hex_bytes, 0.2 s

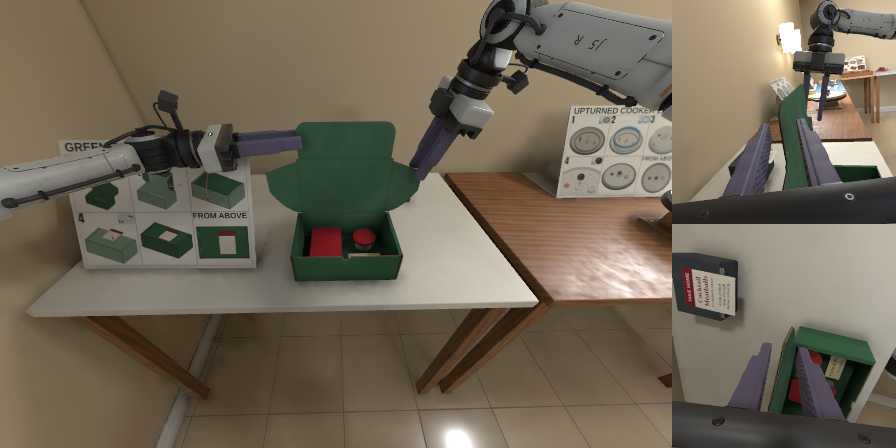R 187 231 470, -22 95 20, 2 21 -98, 32. L -86 164 465, 96 0 27, 27 0 -96, 32. Base. Head 3 40. Camera 442, 0 64 76, 100 0 0

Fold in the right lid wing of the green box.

80A82888E800800800C087FA83D89E7AE7FA85EBF7800800800800800
